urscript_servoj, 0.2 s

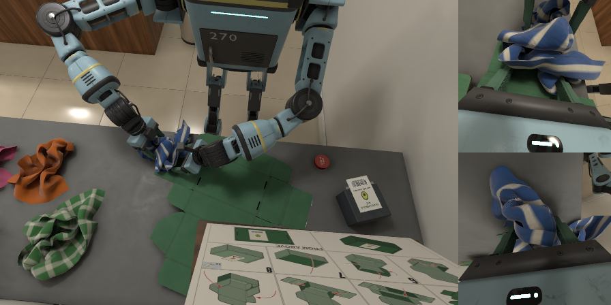R joints 105 62 -115 109 -85 41 -36, 438 -250 17, 12 43 -89, -97 25 -1, 72. L joints 84 1 -87 62 103 -52 -58, 471 -164 18, -17 -67 -73, -97 25 0, 84. Torso joints 467. Base. Camera 858 29 896, -44 -2 -90, -10 99 3
servoj([1.8323, 1.0849, -2.0106, 1.9098, -1.4867, 0.7103, -0.6241]) # right
rq_move(89) # right
servoj([1.4666, 0.0147, -1.5191, 1.0788, 1.8021, -0.9069, -1.0097]) # left
rq_move(61) # left
set_torso([0.467])
set_base([0.000, 0.000, 0.0000])

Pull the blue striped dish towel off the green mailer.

servoj([1.8320, 1.0821, -2.0050, 1.8935, -1.4567, 0.7246, -0.6475]) # right
rq_move(112) # right
servoj([1.4547, -0.0112, -1.5383, 1.0292, 1.7861, -0.9086, -1.0233]) # left
set_torso([0.465])
set_base([0.000, 0.000, -0.0003])
